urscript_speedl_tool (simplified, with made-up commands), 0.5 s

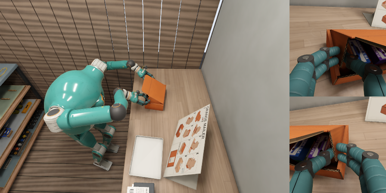R 15 933 775, 88 47 8, 4 10 -99, 0, tips 0 -12 147, 12 5 144, -12 6 147. L 59 934 982, 78 47 -42, -41 -12 -90, 0, tips 0 13 146, 12 -4 144, -12 -5 145. Base. Camera 1030, -1 75 66, 100 1 0

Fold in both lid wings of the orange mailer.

right: speedl(in_tool([0.000, 0.000, 0.000, 0.00, 0.00, 0.00]), a=5)
right: rq_move(202)
right: set_thumb([0.000, -0.024, -0.001])
right: set_index([0.000, 0.030, 0.003])
right: set_middle([0.000, 0.027, 0.000])
left: speedl(in_tool([0.000, 0.000, 0.000, 0.00, 0.00, 0.00]), a=5)
left: rq_move(152)
left: set_thumb([0.000, 0.056, -0.002])
left: set_index([0.000, -0.058, 0.005])
left: set_middle([0.000, -0.066, -0.001])
set_base([0.000, 0.000, 0.000])
